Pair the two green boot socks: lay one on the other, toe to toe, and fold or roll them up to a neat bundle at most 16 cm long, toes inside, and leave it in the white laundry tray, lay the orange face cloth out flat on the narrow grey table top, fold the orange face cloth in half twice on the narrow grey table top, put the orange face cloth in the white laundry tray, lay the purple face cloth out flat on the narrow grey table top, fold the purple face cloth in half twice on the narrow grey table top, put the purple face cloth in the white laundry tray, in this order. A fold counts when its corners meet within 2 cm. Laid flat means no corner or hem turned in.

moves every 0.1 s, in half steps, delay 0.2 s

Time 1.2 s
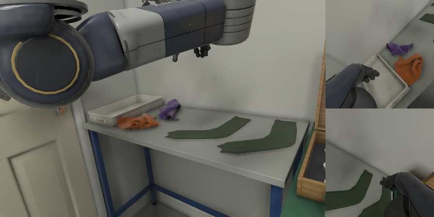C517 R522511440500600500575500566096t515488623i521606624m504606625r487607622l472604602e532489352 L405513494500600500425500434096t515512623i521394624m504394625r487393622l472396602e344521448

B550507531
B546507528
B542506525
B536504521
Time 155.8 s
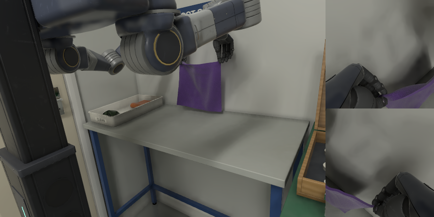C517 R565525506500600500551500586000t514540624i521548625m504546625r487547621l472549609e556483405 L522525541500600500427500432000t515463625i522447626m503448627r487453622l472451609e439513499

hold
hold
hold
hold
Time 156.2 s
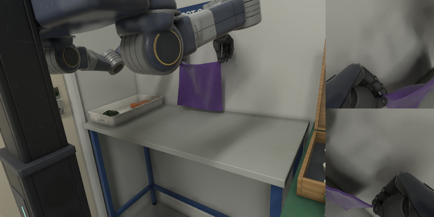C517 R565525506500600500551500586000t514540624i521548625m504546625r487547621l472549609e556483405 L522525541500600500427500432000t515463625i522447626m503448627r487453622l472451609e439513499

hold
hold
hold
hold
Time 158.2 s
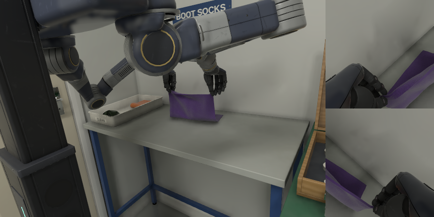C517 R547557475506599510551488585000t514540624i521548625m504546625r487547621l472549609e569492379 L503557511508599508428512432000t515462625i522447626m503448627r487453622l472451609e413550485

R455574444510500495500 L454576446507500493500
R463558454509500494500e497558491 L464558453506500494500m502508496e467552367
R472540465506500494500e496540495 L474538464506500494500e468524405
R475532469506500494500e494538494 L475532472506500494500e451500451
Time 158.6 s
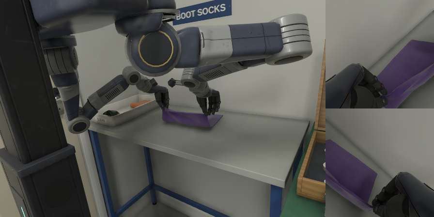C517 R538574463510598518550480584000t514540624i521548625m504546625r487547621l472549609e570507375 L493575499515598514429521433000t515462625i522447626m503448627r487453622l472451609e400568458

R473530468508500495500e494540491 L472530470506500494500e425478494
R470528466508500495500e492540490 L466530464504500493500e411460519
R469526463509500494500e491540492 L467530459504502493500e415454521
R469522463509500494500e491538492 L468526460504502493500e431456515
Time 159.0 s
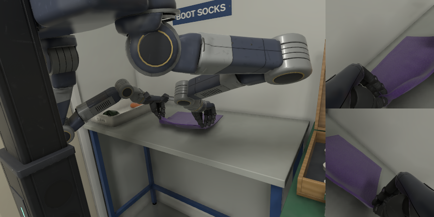C517 R532583456514596523550473583000t514540624i521548625m504546625r487547621l472549609e569516373 L488582493520596520430528434000t515462625i522447626m504448627r487453622l472451609e388569445

R480514475505500496500e493526496 L478516471503500495500e458470509
R492504490e497508498 L492506487e486490503
R499500497
hold
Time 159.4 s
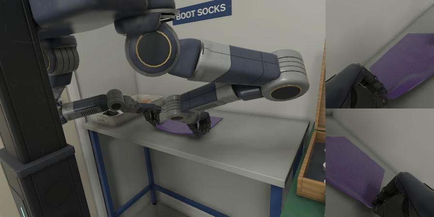C517 R526587449517594529548466581000t514540624i521548625m504546625r487547621l472549609e567524371 L482587485525594524431535436000t515462625i522447626m504448627r487453622l472451609e373560448

hold
hold
hold
R499498502
R499498502503500499500
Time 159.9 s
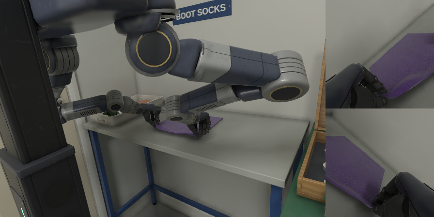C517 R526587449518594529548466581000t514540624i521548625m504546625r487547621l472549609e567524371 L482587485525594523431534436000t515462625i522447626m504448627r487453622l472451609e373560448

hold
R499500497500500500500
hold
Rt503516494i499492497m500498499r500501501l500501500 L498500496t501482493i498511496m500507496r500499500l500499500
R496500495496500502500t502504498i500503501m499508501r499510502l498509501 L497500493498500503500t501494497i499500499m500497498r499491501l498491501e501496513
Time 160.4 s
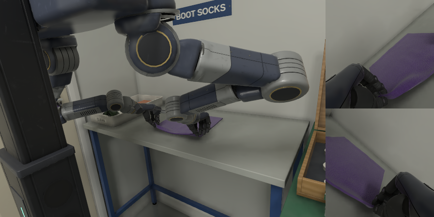C517 R526587449518594529548466581000t514540624i521548625m504546625r487547621l472549609e567525371 L482587485525594523431534436000t515462625i522447626m504448627r487453622l472451609e373560448

R493500493495500504500t501487500i500518501m499523503r499517501l499521501 L495500492497500505500t500510499i499486500m500489498r499482501l499479501e500492522
R493500493495500504500t502479500i500520500m499523500r500523500l501523500 L493500493495500504500t500518500i500481499m501484499r500473501l501477500e499490523
R494500491493500503500t502479500i499521499m501513499r501515499l502517499 L493500493495500504500t500520501i500481499m501481500r501481500l502483499e500492522
R494500491493500503500t500489500m501509499r501510499l501509499 L494500491496500507500t500511500i500490499m500488500r501491498l501491499e502492523
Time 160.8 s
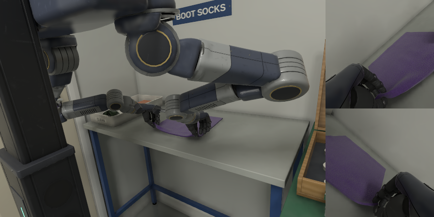C517 R525587448516595527549469581010t514534624i522558626m503562627r486560623l470564610e567524371 L481588484523595522430531435012t515466624i521439626m504440625r486439623l470436610e373559451

R494500491495500504500 L495500490494500506500i500497500m500495500l501496500e502492523
R494500491495500504500r500503500 L494500491495500504500r500500499e500490522
R494500491495500504500m500501500 L491500492497500505500i500501500e501492520
R491500492493500503500 L493500493497500505500
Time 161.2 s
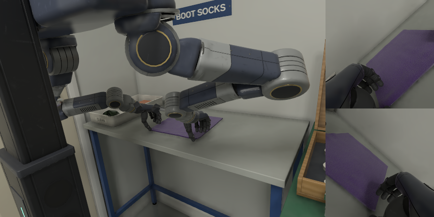C517 R524588446513597522550474583041t515519624i521574625m504574626r487574622l472577609e567523371 L480588482519597517429526434041t515481624i521425625m504425625r487425621l472423609e373557456

R493500493493500503500 L494500491495500504500
R493500493495500504500 L494500491495500504500
R492500490493500503500 L492498490496500507500
R490496486490500505500 L490494486492500509500
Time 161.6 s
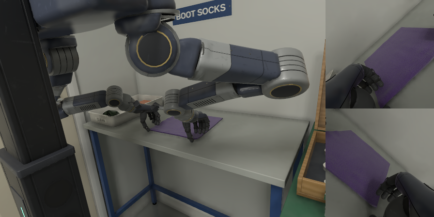C517 R522588445511598518550479584041t515519624i521575625m504575626r487575622l472577609e567523372 L478588481516598514429521433041t515481624i521426625m504425625r487425621l473423610e373556458

R493484486488500507500e506478502 L489486488491500511500
R503464488488500507500e510460495 L488466500491500511500
R510454492491500506500e512454489 L492454509492500509500
R514456497494500506500 L495456511496500507500
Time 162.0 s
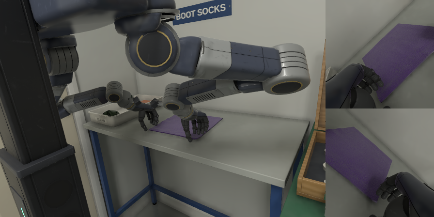C517 R521586442506599510551488585041t515519624i521575625m504575626r487575622l472577609e568521372 L476586479509599508427512432041t515481624i521426625m504425625r487425621l473423610e375556460

R513468499496500502500 L498466511498500503500
R506482499
L497496501
hold
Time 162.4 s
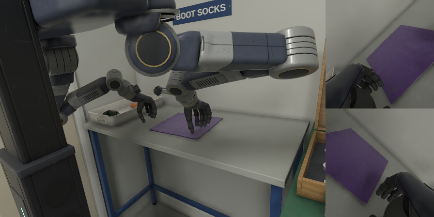C517 R524578441503600506551493586041t515519624i521575625m504575626r487575622l472577609e570512369 L475577481505600505427507432041t515481624i521426625m504425625r487425621l473423610e380557464

R498500499
hold
hold
R500502500 L500500500
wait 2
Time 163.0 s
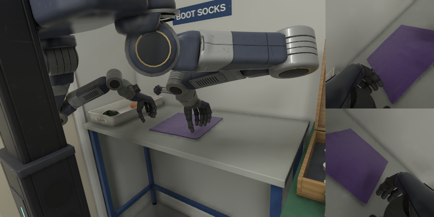C517 R524577441504600506551493586041t515519624i521575625m504575626r487575622l472577609e570512369 L475577481505600505427507432041t515481624i521426625m504425625r487425621l473423610e380557464

hold
R497516515500498500500 L508516503501498498500
R498534532501494498500 L518534505501496498500
R499542535503494499500 L520542506501494498500
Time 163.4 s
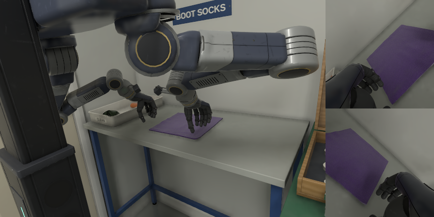C517 R524578442504600506551493586041t515519624i521575625m504575626r487575622l472577609e570512369 L475578481505600505427507432041t515481624i521426625m504425625r487425621l473423610e380557464

R499542528503496499500e494520520 L516542505501494498500
R499540516 L509540501
R498534506 L501534498
R498520499 L499520497
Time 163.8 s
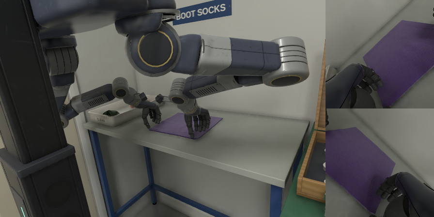C517 R524588449504600507548492587041t515519624i521575625m504575626r487575622l472577609e569517374 L479587483506600506430508429041t515481624i521426625m504425625r487425621l473423610e382560462

hold
hold
Rt501499501
Rt501503501i500496500m500495500r500496500l501496500 Lt500497501i500504500m500504500r500504500l500502500
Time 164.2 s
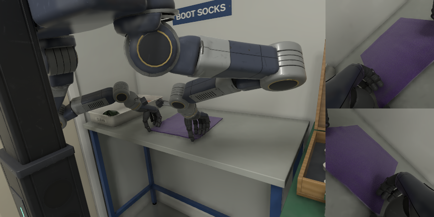C517 R523590450504600508548492587040t514520624i521575625m504575626r487575622l472577609e568519375 L479590483506600506430509429040t515480624i521426625m504425625r487425621l473423610e381560461

Ri500495500r500495500l501495500 Lm500505500r500505500l500503500
Rt500505500i500495500m500494500r500495500l500495500 Lt500496500i500504500m500505500
R500508500501500498500t500505500i500495500m500494500r500495500l500495500 Lt500495500i500504500m500505500r500504500l500503500
Rt500506500i500495500m500494500r500495500l500495500 Lt500495500i500504500m500505500r500504500l500503500
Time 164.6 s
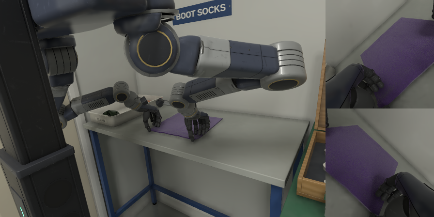C517 R523590450504600507548492587035t515521625i521571625m504570626r487571622l473573609e568519375 L479590483506600506430508429035t515479625i521429625m504429625r487429621l473425610e381560461

Ri500494500m500494500r500495500l500495500 Lt501494500i500504500m500505500r500504500l500503500
Rt501507500i500494500m500494500r500495500l500495500 Lt501493500i500504500m500505500r500504500l500504500
Rt501508500i500494500m500494500r500495500l500495500 L501506503t501493499i500504500m500505500r500504500l500505500
Rt501509500i500494500m500494500r500495500l500495500 Lt500493499i500504500m500505500r500504500l500505500
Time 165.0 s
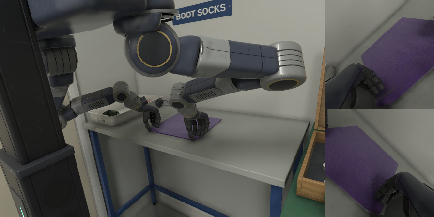C517 R523590450504600507547492588027t514522625i521564626m504563626r487564622l472567609e568519375 L479590482506600505430508429028t515477625i521434625m504435625r487434621l473428610e381560461

Rt501510499i500494500m500494500r500495500l500495500 Lt500493500i500504500m500505500r500504500l500506500
R504508501501500498500t501511499i500494500m500494500r500494500l500495500 Li500504500m500505500r500504500l500506500
Rt501511499i500494500m500494500r500494500l500495500 Lt500495500i500505500m500505500r500504500l500506500
Rt501508499i500493499m500494499r500494500l500494500 Lt500493500i500505500m500506500r500505500l500506500
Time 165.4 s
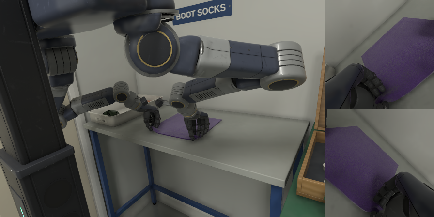C517 R523590450504600507547492588014t514528625i521557626m504556626r487558622l472560609e568519375 L480590483506600506430508429016t515471625i521439625m504441625r487439621l473436610e381560461

Rt501509499i500493498m500493499r500494500l500494500 Lt500493499i500505500m500506499r500505500l500506499
R501508496t501509499i500493498r500494500l500494500 Lt500493499i500505500m500506499r500505500l500506499
Rt501505499i500497499m500499499l501495500 Lt500493500i500505500m500506500r500505500l500506500
Rt502512497i499494498m500496498 Li500506500m500503500r500505500
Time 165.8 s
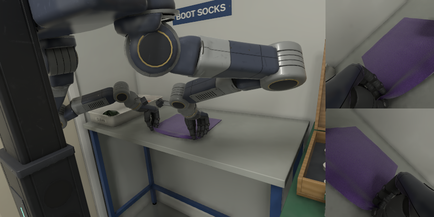C517 R524590450504600508547491588003t514533625i521551626m504550626r487550622l472553609e568519375 L480590483506600506430509429005t515466625i521445626m504447625r487445621l472444609e381560461

Rt503519494i499491497m500494497 Lt500498499i500507498m500500499r500505500l500505500
Rt503522492i499488496m501493497 Lt500490497i500506498m500504498r500504500
Rm501493497 Lt501482495i499507498m501507498
Rt503522492 Lt501475492i499509496m501508497
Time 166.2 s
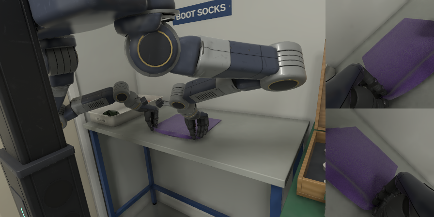C517 R523590450504600508547491588000t514535625i521550626m503550626r487547622l473549609e568520375 L480590483507600506430509429004t515467626i521449626m504448626r487451622l472450609e381560461

Lt502474492i499510496m501508497
Lt501475491
Rm501492497
R501504498 L498504499m500508496
R503486502 L502486504
R507468507 L508468510
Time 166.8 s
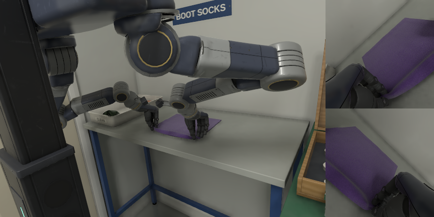C517 R524590450504600508547491588000t514535625i522550625m504550626r487547622l473549609e568520375 L480590483507600506430509429002t516465626i522447626m504449627r487453622l472451609e381560461

R510458511e507464504 L510456511
R508458510i497489495 L506458509i498513495
R502474504 L502474504
hold
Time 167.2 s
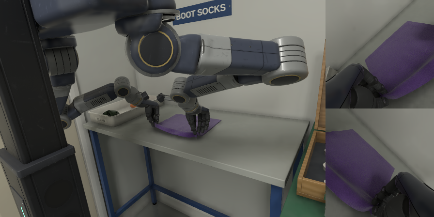C517 R525585452504600508547491588000t515536625i523549625m505549626r487547622l473549609e569515375 L481584485506600506430508429002t516464626i522447626m503449626r487453622l472451609e384560463

R499498497
hold
R502496501 L501496503
R510484511493500503500 L508482513497500505500
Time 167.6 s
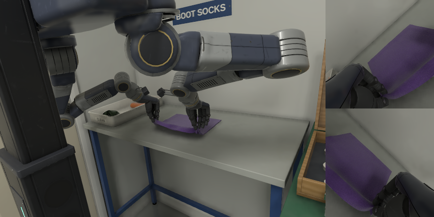C517 R526581453504600508547491588000t514537625i520550626m505548626r487547622l473549609e569513375 L482581486506600506430508429001t516464626i522447626m503449626r487453622l472451609e386560464

R521470523488502507500 L519470526491500511500
R531464537483502511500 L530468538486502515500
R535468545478502512500 L537470546484502518500
R541472551474502514500e495456537 L543472552481502521500
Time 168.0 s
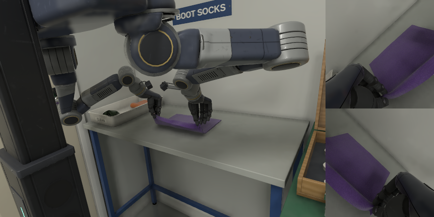C517 R529577456501600501548498588000t514537625i520550626m505548626r487547622l473549609e569509376 L484577490501600501430501429001t516464626i522447626m503449626r487453622l472451609e392559470

R545478556472502518500e489470546 L547478557479502522500
R546490558472502518500e484492554 L549488560478502524500
R547502557472502518500e477508564 L549502560478502524500
R548514555473502516500e469522573 L547514559478502524500
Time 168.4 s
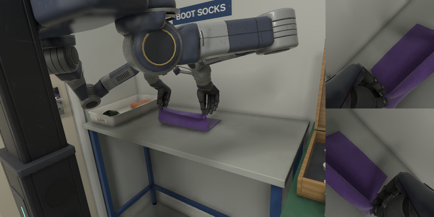C517 R538572468489598481549522585000t514537625i520550625m505548626r487547622l473549609e568500384 L494572501484598485430478432001t516465626i522447626m503449626r487453622l472451609e409547487

R545520556473502516500e460526576 L546522558479502522500
R540528548474502514500 L540528552481502521500
R534530539478502512500 L531532544484500518500
R526534526486502507500 L521538533490500512500
